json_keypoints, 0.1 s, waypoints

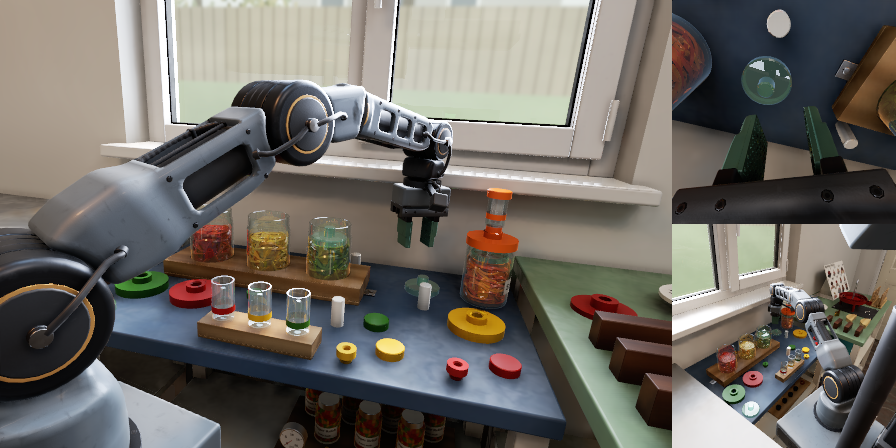R 638 -198 108, -1 0 -100, -64 77 1, 38. Base. Camera -116 -356 338, 88 38 -27, 41 -91 5
{"arm": {"points": [638.9, -198.7, 228.5, 656.5, -220.6, 108.3, 619.3, -176.3, 108.7]}, "base": [0.0, 0.0, 0.000]}

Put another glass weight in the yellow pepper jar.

{"arm": {"points": [649.9, -219.9, 200.2, 669.6, -240.0, 80.0, 628.1, -199.7, 80.4]}, "base": [-0.6, 0.0, 0.001]}
